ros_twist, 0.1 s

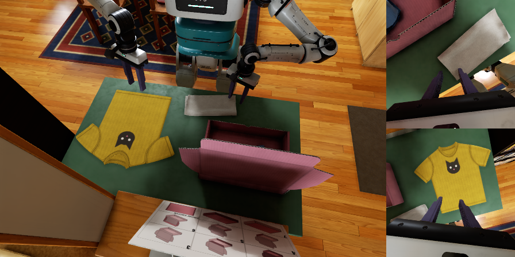R 447 -203 218, 13 -4 -99, -39 -92 -1, 53. L 316 198 51, 6 -7 -100, -36 -93 5, 49. Base. Camera 968 180 903, -46 -15 -87, -22 97 -5

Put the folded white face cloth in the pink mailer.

right_twist: {linear: {x: 0.048, y: -0.099, z: 0.046}, angular: {x: 0.00, y: -0.08, z: 0.31}}
right_gripper: {position: 0.050}
left_twist: {linear: {x: 0.016, y: -0.004, z: 0.000}, angular: {x: 0.05, y: 0.04, z: 0.51}}
left_gripper: {position: 0.049}
cmd_vel: {linear: {x: 0.000, y: 0.000}, angular: {z: 0.00}}
